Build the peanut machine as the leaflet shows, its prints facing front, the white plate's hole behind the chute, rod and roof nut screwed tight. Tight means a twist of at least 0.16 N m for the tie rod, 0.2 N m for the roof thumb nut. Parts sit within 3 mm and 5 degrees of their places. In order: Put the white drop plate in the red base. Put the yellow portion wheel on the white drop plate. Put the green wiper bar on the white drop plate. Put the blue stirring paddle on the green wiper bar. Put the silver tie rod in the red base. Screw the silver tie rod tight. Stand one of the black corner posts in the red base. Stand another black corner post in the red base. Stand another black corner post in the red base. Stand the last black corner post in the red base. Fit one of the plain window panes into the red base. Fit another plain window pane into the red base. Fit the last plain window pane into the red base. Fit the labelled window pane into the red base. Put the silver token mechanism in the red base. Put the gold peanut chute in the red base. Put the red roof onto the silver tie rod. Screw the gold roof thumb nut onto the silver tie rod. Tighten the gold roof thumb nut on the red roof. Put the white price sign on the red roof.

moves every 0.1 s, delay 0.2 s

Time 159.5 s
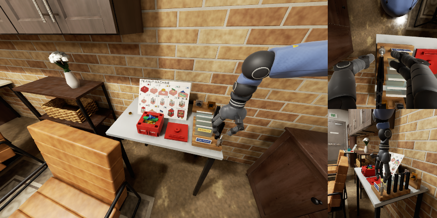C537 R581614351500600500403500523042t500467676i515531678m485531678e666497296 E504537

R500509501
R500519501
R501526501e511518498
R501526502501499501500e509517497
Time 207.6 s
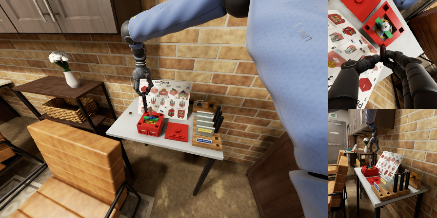C537 R466589414499600500415499447010t500483675i515515677m485517677e551480348 E504537

R500504500499501501500
R499504500
R499503500500500501500
hold
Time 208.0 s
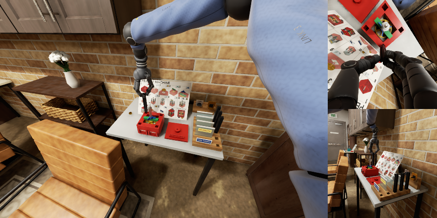C537 R466591414497600499414497448010t500483675i515515677m485517677e553481349 E504537

hold
R499500501
hold
hold
hold
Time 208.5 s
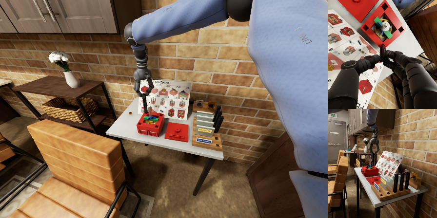C537 R466591414497600499414497448010t500483675i515515677m485517677e554482349 E504537

hold
R499500500
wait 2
R499501499499501499500
R498503499
R498504500500501500500
R499505500
R499505500
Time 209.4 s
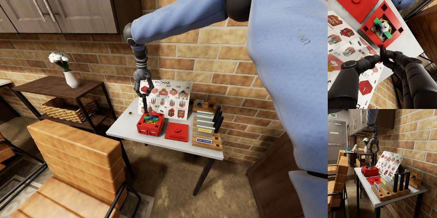C537 R466591413497600498414497449010t500483675i515515677m485517677e553482349 E504537

R499505501
hold
R499501500
hold
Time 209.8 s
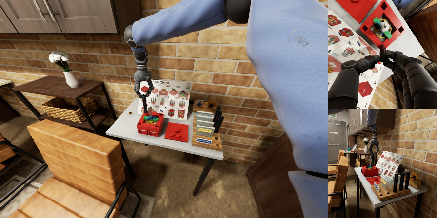C537 R466593413497600499414497450010t500483675i515515677m485517677e554483350 E504537

hold
R499511500
R499521500t500515494i500491496m500485493e507508505
R499524501
R499520501
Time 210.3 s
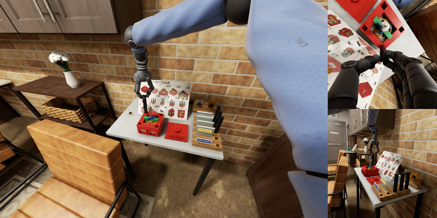C537 R466596413497600498414497450010t500483675i515515677m485517677e554485351 E504537

R499515500
R499511500
hold
hold
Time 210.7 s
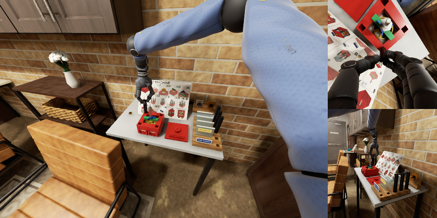C537 R466605413497600498414497450010t500483675i515515677m485517677e554489353 E504537

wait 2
Rt500507497i500495498m500492497
Rt500501500i500499500m500499500
Rt500498500i500501500m500501500
Rt500497500i500503500m500502500
Rt500497500i500504500m500503500
R499500501t500494500i500508500m500507500
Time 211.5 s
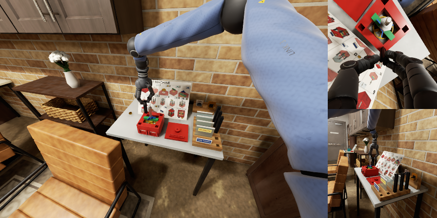C537 R466605413497600499414497450016t500480675i515517677m485519677e554489353 E504537

R498488501t500493501i500508501m500507501
R501474500m500504501
R515469496m500502501
R530472492e535476485
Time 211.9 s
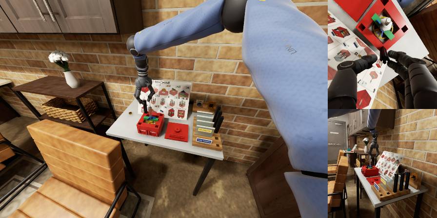C537 R468598413497600499414497450030t500473676i515525678m485526678e554486352 E504537

R542479489500499499500t500499500i500501500
R549487488
R551494486
R552498485e556492484
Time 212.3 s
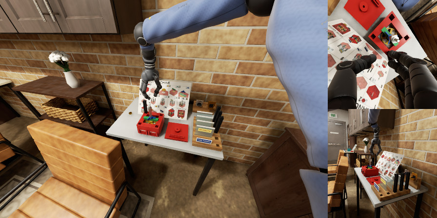C537 R484590409498600500414498449031t500472676i515526678m485526678e571478346 E504537

R551501485500500499500e554493482
R551504485e554496482
R551505484e553499481
R551506484e552501479
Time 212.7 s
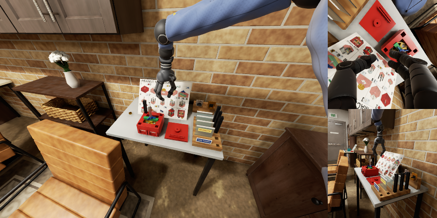C537 R510590401498600500414498449032t500472676i515526678m485526678e593475339 E504537

R551507484e551503478
R551507484500500499500e550503477
R551506485e549503475
R551506484e548505473
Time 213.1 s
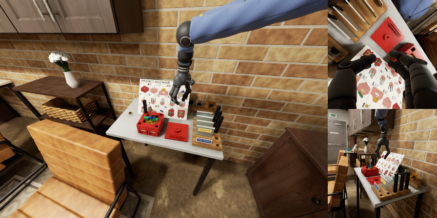C537 R533593394498600501414499449032t500472676i515526678m485526678e613476330 E504537

R550506484e547507471
R551506484500500499500e546507469
R551505484
R551505484500500498500
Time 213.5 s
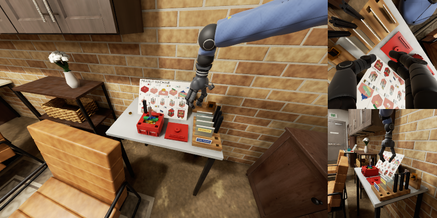C537 R554595388498600501414499449032t500472676i515526678m485526678e632478319 E504537

R550505485e541510467
R547505485e538510466
R541504487e534511469
R534504490e528511474
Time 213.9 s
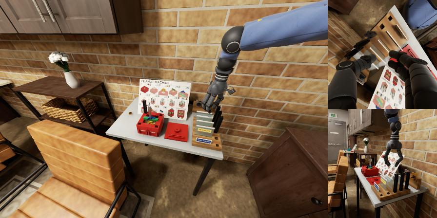C537 R576598381499600502414500449032t500472676i515526678m485526678e648481306 E504537

R525503493e522509479
R517502495e517508484
R509502498
R502501500
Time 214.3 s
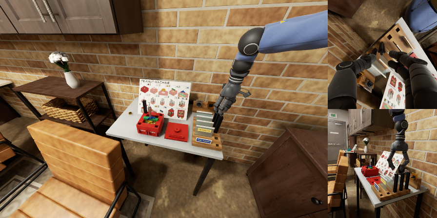C537 R588599378499600502414500449032t500472676i515526678m485526678e656484299 E504537

hold
hold
hold
R499509501
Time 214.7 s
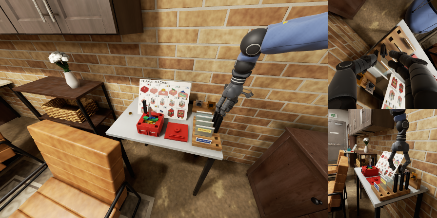C537 R589599377500600501414501449032t500472676i515526678m485526678e656484298 E504537

R499518502
R499521502499500500500
R499518502
R498516501e508510498
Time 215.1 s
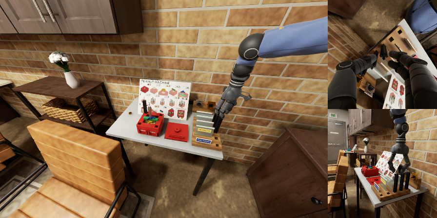C537 R589606378500600500414500449032t500472676i515526678m485526678e657487301 E504537

R498512500e508508496
R499507500e508507495
Re508505494
hold
